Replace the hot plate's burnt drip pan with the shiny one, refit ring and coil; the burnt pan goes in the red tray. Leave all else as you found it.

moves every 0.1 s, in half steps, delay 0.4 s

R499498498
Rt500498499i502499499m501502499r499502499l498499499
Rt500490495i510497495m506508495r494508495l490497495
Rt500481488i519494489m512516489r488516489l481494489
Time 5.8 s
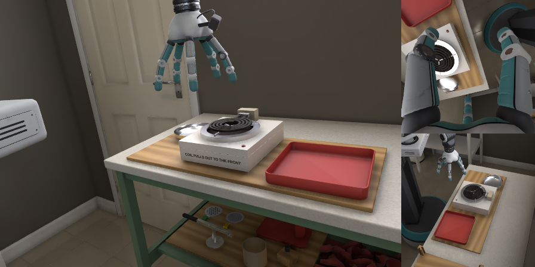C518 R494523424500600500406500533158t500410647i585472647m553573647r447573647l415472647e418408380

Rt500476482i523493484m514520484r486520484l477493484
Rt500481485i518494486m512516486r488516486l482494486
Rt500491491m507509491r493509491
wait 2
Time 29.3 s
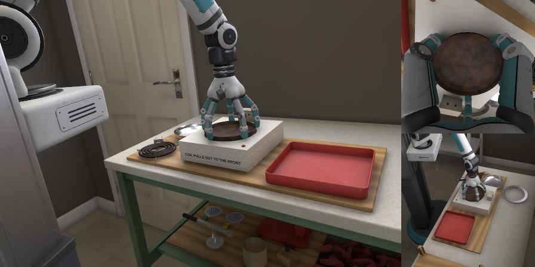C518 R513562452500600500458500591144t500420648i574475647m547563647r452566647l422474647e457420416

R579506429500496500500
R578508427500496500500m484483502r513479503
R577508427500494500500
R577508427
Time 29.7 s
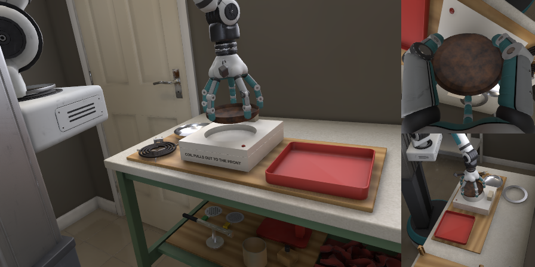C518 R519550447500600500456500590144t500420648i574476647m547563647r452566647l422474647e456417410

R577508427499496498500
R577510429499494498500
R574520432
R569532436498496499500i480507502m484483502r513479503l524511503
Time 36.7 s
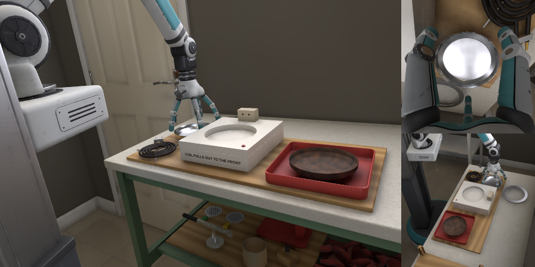C518 R484570499500600500467500595158t500409646i586472647m553573647r447573646l414472646e447431442

hold
R501498498
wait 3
R499510498t500504500i496502500m498497500r502497500l503501500
R499524498t500506500i495502500m497496500r503495500l504501500
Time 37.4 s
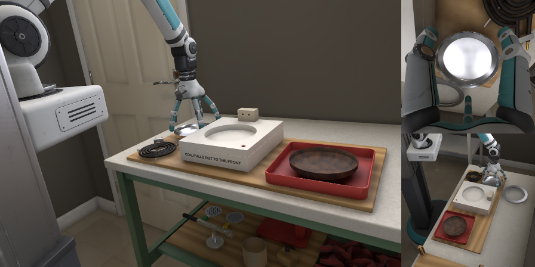C518 R485570499500600500467500595158t500409646i586472647m553573647r447573646l414472646e447431442

R499530498m497496500l505502500
R499526498t500501501i498501501m499498501r501498501l503501501
R499514498t500506502i491503503m494492503r506492503l510503503
R499506496t500502500i497501500m499498500r502498500l502501500
Rt500504499i496501499m497496499r503496499l501500499
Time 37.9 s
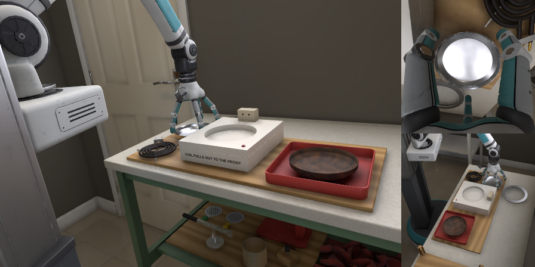C518 R485573499500600500467500595155t500414647i581474647m550569647r450569647l418473647e449434444

Rt500501500i499500500m499499500r501498500l502501500
Rt500507502i490503503m493491503r507491503l512504503
Rt500513503i481507504m488484504r513483504l522507504
R501494498t500514503i479507504m486482504r513482504l522507504
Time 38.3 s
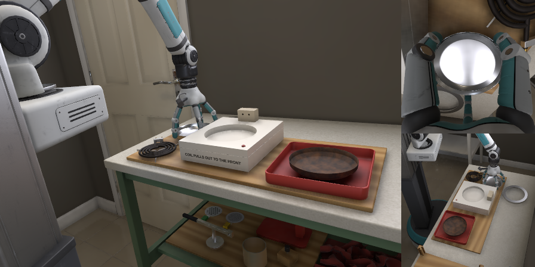C518 R484576499500600500467500595148t500417647i578475648m548566648r452566647l422474647e449435445

R501476498
R499454498
R499428498r513483503
R501408498l521508503
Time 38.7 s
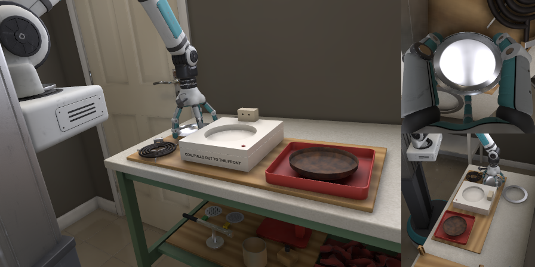C518 R485576499500600500467500595145t500419648i576475648m547564648r453565648l424475648e449435444

R505400490
R512404478500498500500
R528426454500496500500
R542448431500496500500
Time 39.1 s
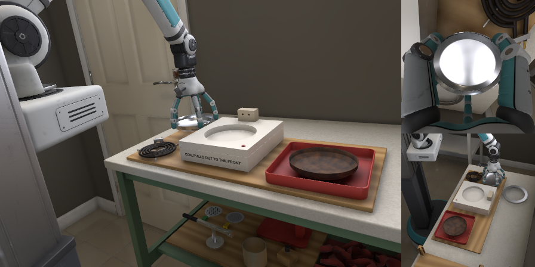C518 R485562499500600500467500595145t500419648i576475648m547564648r453564648l423475648e445427438

R549462419498496501500
R550466416498494501500
R552476416500494500500
R554486413500494500500
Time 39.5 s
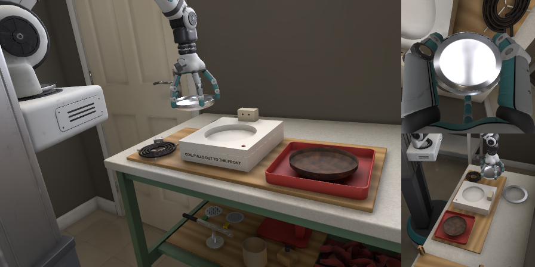C518 R490546490500600501465499594145t500419648i576475648m547564648r453564648l423475648e442418427

R553492411500494500500
R552500414498494501500
R545522426498496499500
R535548442
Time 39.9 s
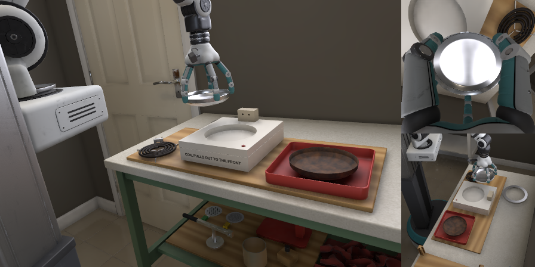C518 R502541471500600501461499592145t500419648i576475648m547564648r453564648l423475648e444414417

R522560462499498498500
R512562478
R503548489
R499530496500500500500
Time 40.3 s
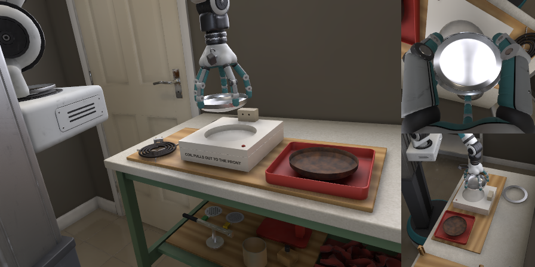C518 R512546456500600500458500591145t500419648i576475648m547564648r453564648l423475648e449415413

R499514498
hold
hold
R498496499
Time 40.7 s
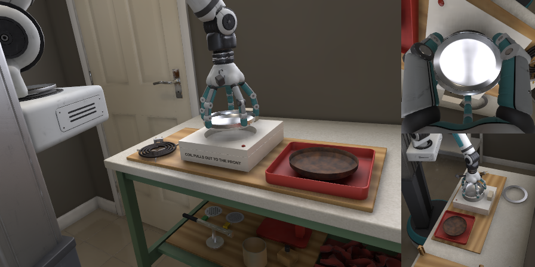C518 R513557453500600500458500591145t500419648i576475648m547564648r453564648l423475648e455419415

R498498499
R498510501
R498524501498500501500
R498528501496500501500
R498526499t500510502i485506503m490488503r510488503l516506503
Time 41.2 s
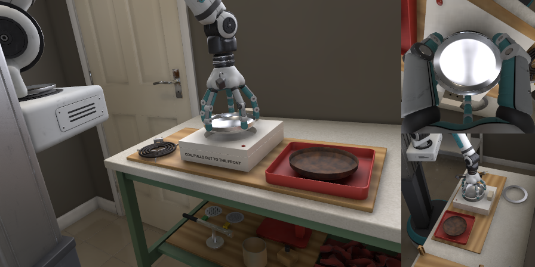C518 R513558453500600500458500591145t500419648i576475648m547564648r453564648l423475648e456419415

R499514498498500499500t500503501i495502501m497496501r503496501l505502501
R499506496t500499500i501500500m500501500r499500500l499500500
hold
Rt500499500m500500501r500500501
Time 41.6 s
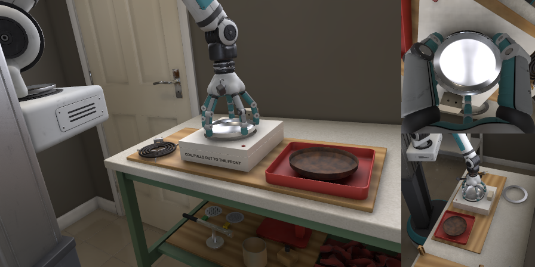C518 R513563453499600498458501591145t500419648i576475648m547565648r453565648l423475648e459423418

Rt500499500i500500501m500500501r500501500l500500501
Rt500498501i501499501m501501501r500501501l499499501
Rt500499500
hold
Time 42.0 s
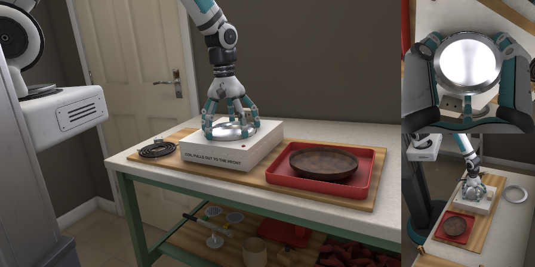C518 R513565453500600497458502591149t500417648i578475648m548566648r451566648l421474647e459423419

R498498499i499500500m499499500l501501500
Ri498501500
hold
hold
R498476499t500495500i504499500m502503500r497504499l496499500
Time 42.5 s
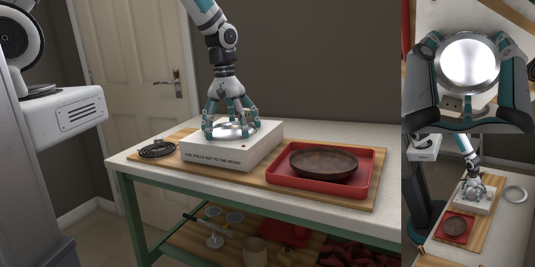C518 R513564453500600498458502591151t500416648i578474649m548567649r451567649l421474648e459423419

R498452499t500496500i504499499m502503499l496499499
R499430502t500494498i507498497m504506497r496506497l494498498
R501422516500502500500t500493496i509497495m506508495r495507495l492497496
R503446553500508500500t500490494i511496494m507510494r494509494l490497494
R507482586501514502500t500489494i512496493m508510493r493510493l488496493
R510502603501516502500t500492494i510497494m506508494r495508494l491497494
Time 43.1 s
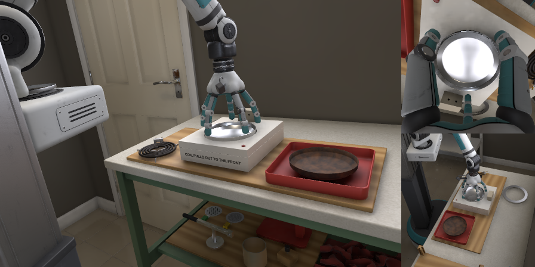C518 R513558453500600498458502591158t500411648i581473648m550569648r448571648l417473648e455419416

R510502605502516499500t500495496
R509502602502516499500t500498498
R509502600502516499500
R509504602504516499500l499500499
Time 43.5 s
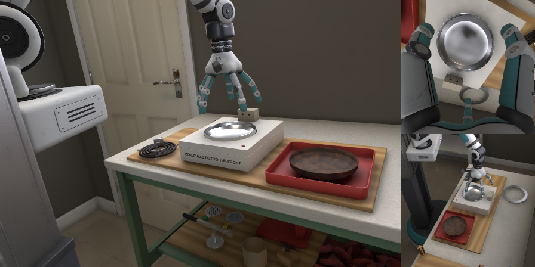C518 R514549467499600498465502593158t500400641i594469642m558580642r442580641l406469641e454421422

R510506603504516499500
R509508602502516499500
R509512600502516499500
R508530591502514499500
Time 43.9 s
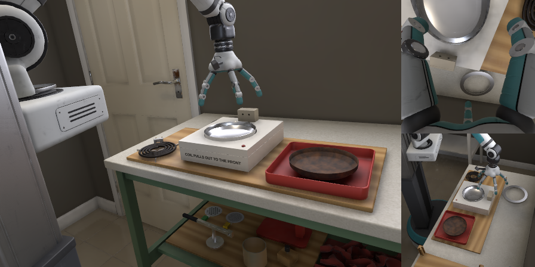C518 R517550490499600498476502597158t500397638i598468639m561583639r440584638l402468639e458430433

R507552581502512499500
R507572565504510499500
R505582553503508497500
R503578539501506498500
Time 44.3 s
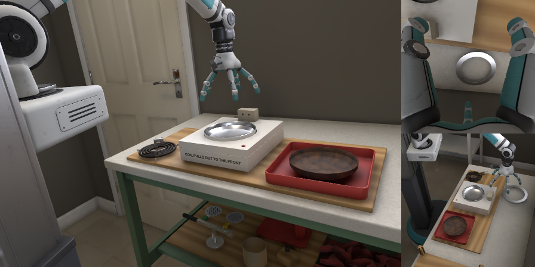C518 R519553512499600499488501599158t500397638i598468639m561583639r440584638l402468638e461445445

R502568529502506499500
R501548516
R500532506
R501514502
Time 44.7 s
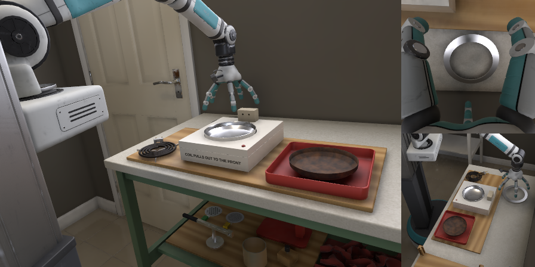C518 R520569526500600499496501600158t500397638i598468639m561583639r440584638l402468638e464465454

R499504498
hold
hold
hold
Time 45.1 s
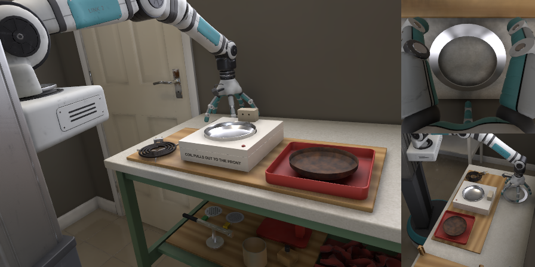C518 R521579530500600500498500600158t500397638i598468639m561583639r440584638l402468638e464473456

hold
R499510498t500503502i495502503m497496503r501498502l503501502
R498522499t500505503i494502504m496495504r502496503l504501503
R497528497t500505503i494502504l504501503
R497524497t500505504i495502504m497496504r503495504l505501504
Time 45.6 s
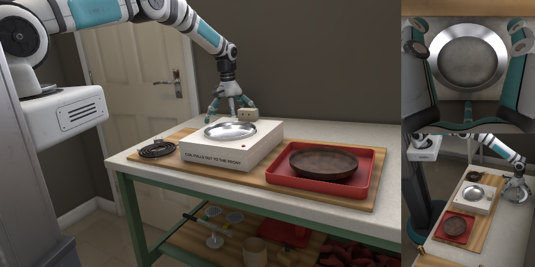C518 R521579530500600500498500600158t500397638i598468639m561583639r440584638l402468638e464473456

R499512498t500507504i493502504m496494504r505494505l507502504
R499504498t500509505i491503504m494492504r506492505l509503505
Rt500510503i489503503m493491503r507491504l511504504
Rt500499499i495501502m497496502r503496502l504501502
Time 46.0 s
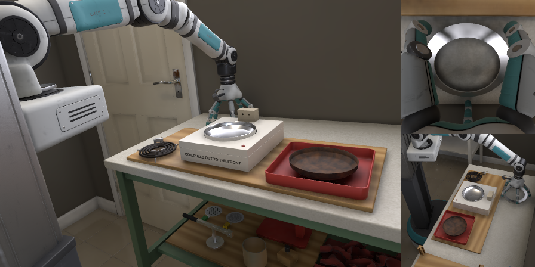C518 R520584530500600500498500600158t500401641i593470642m557579642r441581641l405469641e465476456

Rt500504501i487504505m492489505r508489505l512504505
Rt500511504i479507507m487481507r513482507l521506507
R499496498t500514505i476508507m485480507r514481507l523508507
R499478496
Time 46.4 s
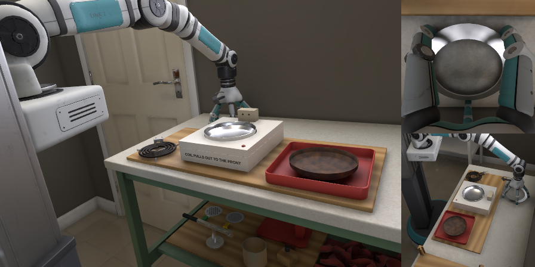C518 R521585530500600500498500600158t500405643i588471644m555575644r444576644l409470643e465477457

R499454496m486482506
R498424494
R499404488r513482506
R498396478500498500500
R496400466500494500500
